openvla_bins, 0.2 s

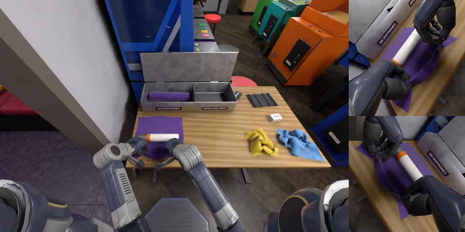R -11 190 666, 0 62 79, -42 -72 56, 0, tips 16 49 120, 22 58 126, 4 52 123, -12 51 121, -28 53 110. L -159 186 668, 0 62 79, -42 71 -56, 0, tips 16 -47 121, 21 -59 126, 4 -55 124, -12 -52 121, -28 -53 110. Base. Head 0 52. Camera 659, 0 -61 -79

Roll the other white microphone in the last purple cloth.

128 129 125 128 128 128 0 128 128 128 128 128 128 128 127 127 128 128 128 128 128 128 128 129 125 128 128 128 0 128 128 128 128 128 128 128 128 128 128 128 128 128 128 128 128 128 128 128 128
